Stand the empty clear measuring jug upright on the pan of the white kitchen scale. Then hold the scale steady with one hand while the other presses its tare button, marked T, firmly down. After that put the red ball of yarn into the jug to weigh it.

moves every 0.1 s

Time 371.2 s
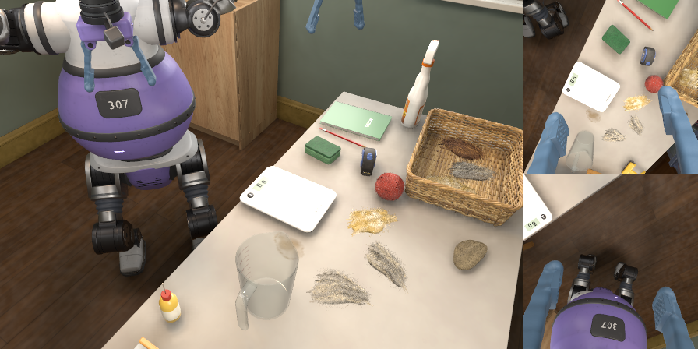C541 R432589413500600500402500478100e354547424 L542579461500600500598500522100e517537536

hold
hold
L503501501499500501500
L506503504
L510506506498500502500
L514509508497501503500
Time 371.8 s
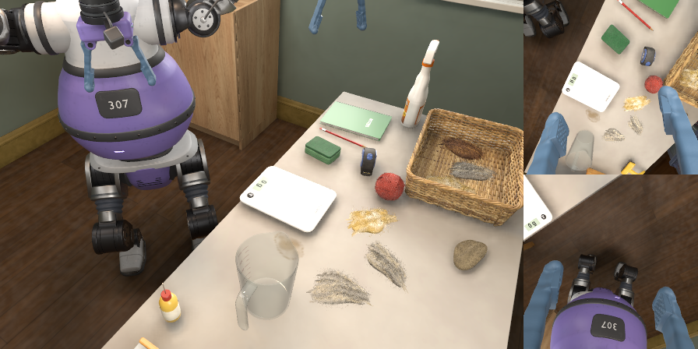C541 R432589413500600500402500478100e354547424 L544580462498600498597502522100e519539538

L517512509496501504500
L518516510495502505500
L519520510494502506500e517531512
L520525508494503506500e519536510
L519531505494505507500e518538507
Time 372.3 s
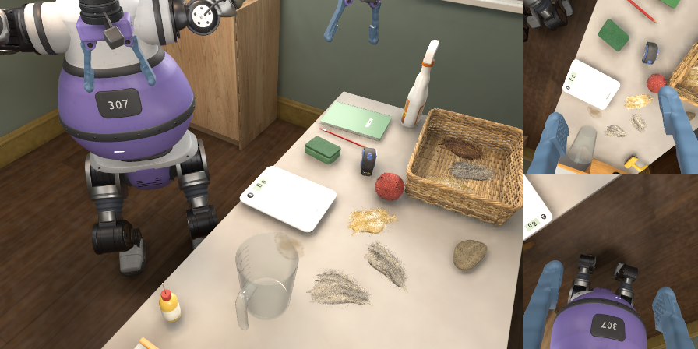C541 R432589413500600500402500478100e354547424 L554590467488599488597514517100e527554544

L516535500494507507500e518541502
L512539495494508507500e518545497
L507542488494510507500e517546491
L501544480494512507500e516548484
L495544471494514506500e514546476
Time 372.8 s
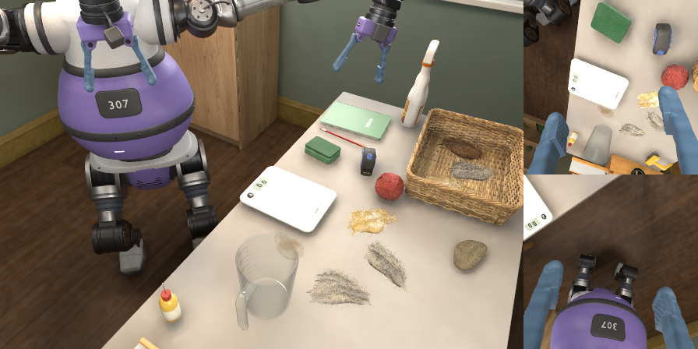C541 R432589413500600500402500478100e354547424 L560610464473594480596528500100e536579541

L488542462494516505500
L482538456495518503500e509541462
L477533450495519501500e505535455
L472529444495519500500e500528451
L468525441496518498500e496523447
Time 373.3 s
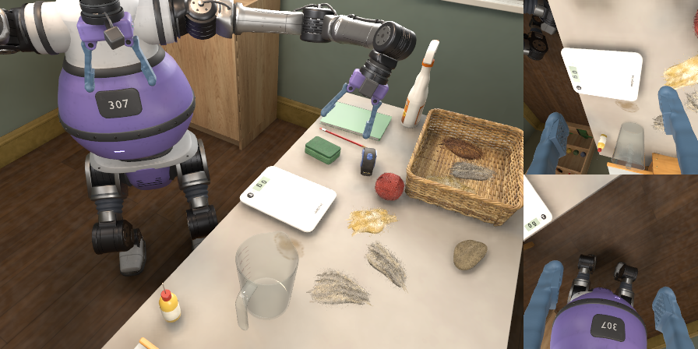C541 R432589413500600500402500478100e354547424 L549632437459590483587533463100e540600518

L465521441497517496500e492517445
L463516441497516493500e489509445
L462511443497516492500e485505446
L461507445497515490500e482500447
L461504448497514489500e479497451
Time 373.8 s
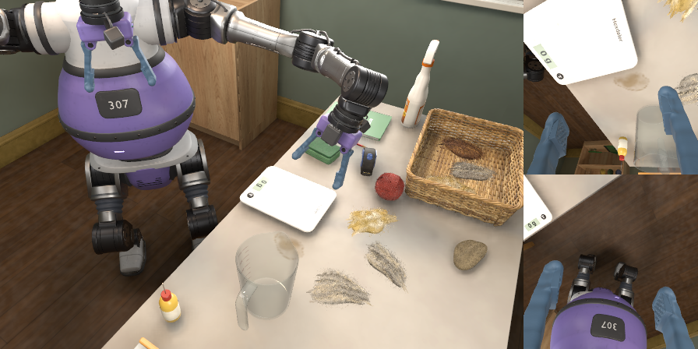C541 R432589413500600500402500478100e354547424 L529640405467594491574520435100e533605487

L462499452497513488500e477493454
L463495456497513488500e475491458
L465491461496512487500e476488463
L467489465496511487500e476487468
L470488469496510488500e477486473
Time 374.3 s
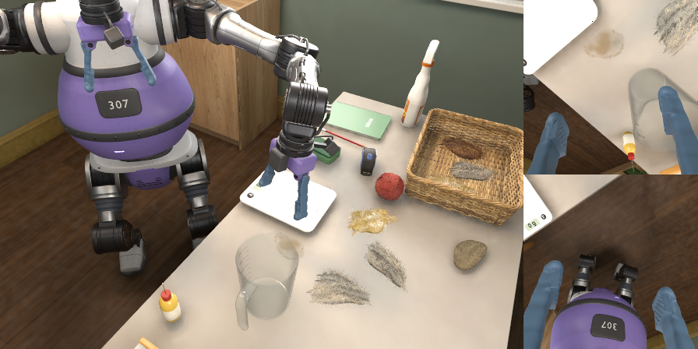C541 R432589413500600500402500478100e354547424 L511638384485599492560503420100e520599464

L474487473497509489500e477486476
L478487478497508490500e480488481
L481488482497506492500e483490485
L485490486497505493500e487491489
L488492490498504495500
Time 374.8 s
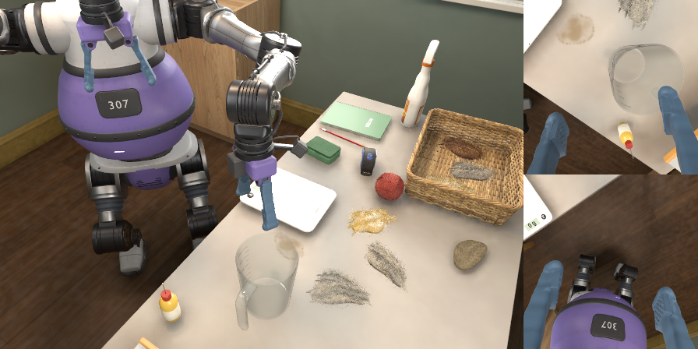C541 R432588413500600500402500478100e354547424 L497630370504599487545487412100e509592454

L492495494499502497500
hold
hold
hold
hold
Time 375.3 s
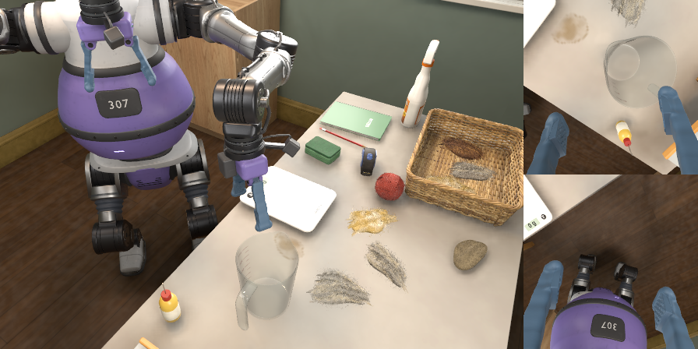C541 R432589413500600500402500478100e354547424 L495629368506599486543485411100e507591453

L500510499500500500481
L501521499500500500462
L501531498
L502537497500500500464
L501537498
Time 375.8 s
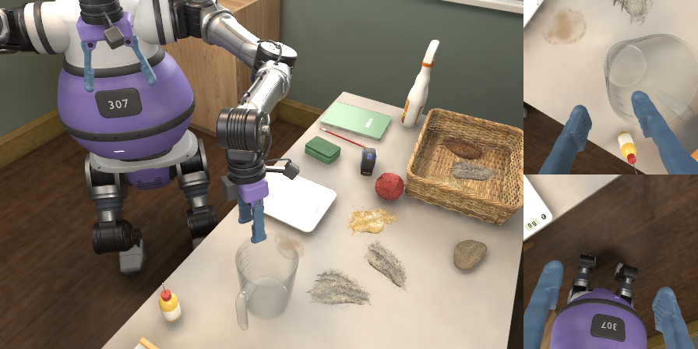C541 R432589413500600500402500478100e354547424 L496644367506599487543485411043e507598453

L501533498499500500476
L501526498
L502519499
L501509500
L500502500
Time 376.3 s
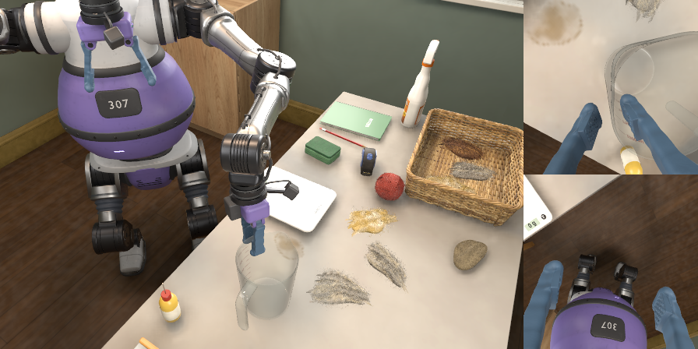C541 R432589413500600500402500478100e354547424 L497654367506599486543485411023e507604453

hold
L500500500500500500476
hold
L500500500
hold
hold
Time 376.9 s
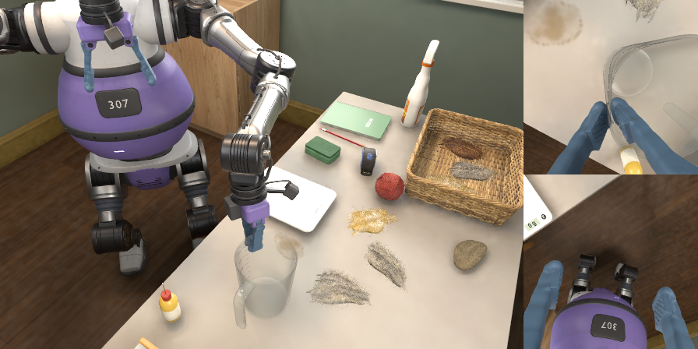C541 R432589413500600500402500478100e354547424 L497654367506599486543485411002e507604453

hold
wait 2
R507510502500500498500 L500486501
R514521505500501496480 L501473506e508484503
R521531508501502493500 L506471521e522487515
R525536509501502489462 L511476537e534495529
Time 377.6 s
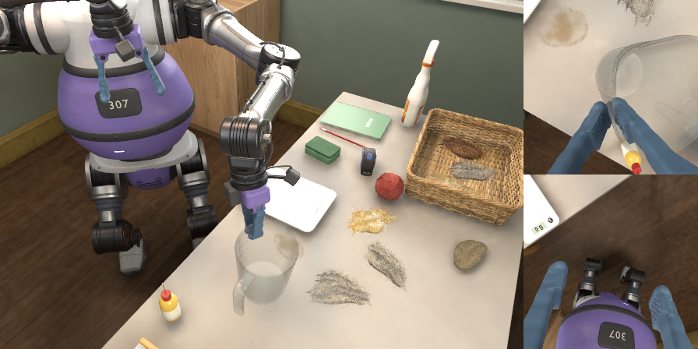C541 R438597415506600501402506479082e355551423 L497646371507599486543484411002e511600456

R528539510501503486500 L514485547e538498537
R528539509501503486480 L515492550
R528539509501503486500 L515496552
R528539510501503485477 L515497552
R528539510501503485500 L515497552501500500500
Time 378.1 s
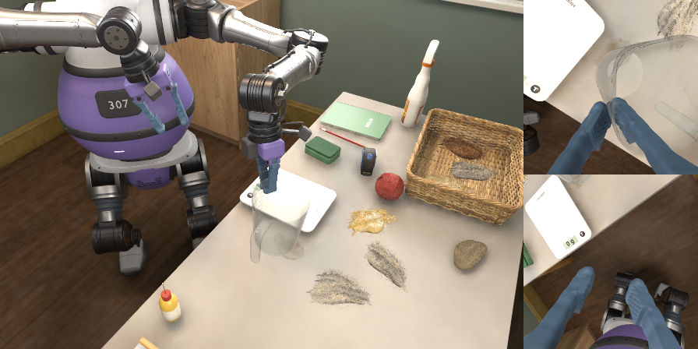C541 R452616420529596502405529485038e356563417 L504641395507599485543484411002e530600479

R528539509501503486480 L515496552
R528539509501503486500 L514497552
R527539509501503486490e509522497 L515497552
R527539510501503485500e511521499 L514498551
R528539509500503486500 L514500547
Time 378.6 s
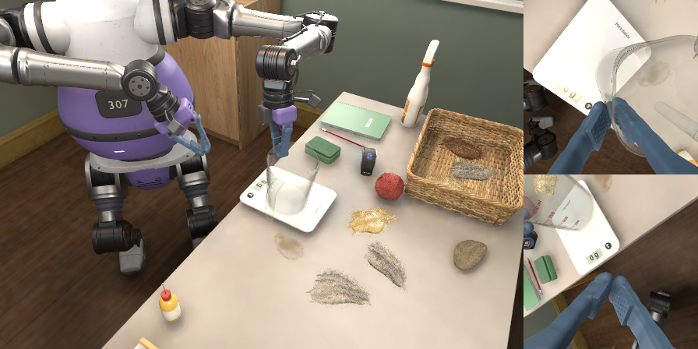C541 R469640426555583502417555491000e361576415 L513639426507599486543484411002e540597507

R526537508500502487500 L510505535
R523533507501502489500 L507509523
R518526505501502492500 L503507511
R513519504500501496500
R507510502
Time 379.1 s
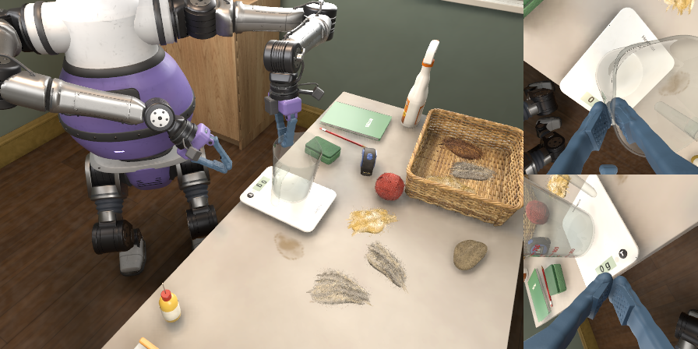C541 R480655430568573501427568495000e368588417 L516642437507599486543485411002e541595519

hold
hold
hold
hold
L501506499494500497500
L502512499490500495500
